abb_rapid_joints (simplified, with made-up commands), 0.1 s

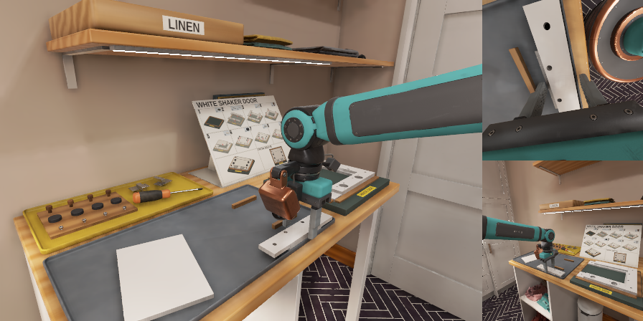R joints -29 -17 123 0 74 -94, 417 196 29, 0 0 -100, -84 -54 0, 58. Base. Camera -92 430 352, 94 -18 -30, -19 -98 1
MoveAbsJ [-28.9,-17.3,123.5,-0.2,73.6,-93.8], v10, fine, tool0;
g_MoveTo 58.0;
Set_base [0.0,0.0,0.0];

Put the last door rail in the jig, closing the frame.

MoveAbsJ [-29.0,-17.4,123.4,-0.2,73.7,-93.7], v10, fine, tool0;
g_MoveTo 18.0;
Set_base [-0.1,0.1,0.0];
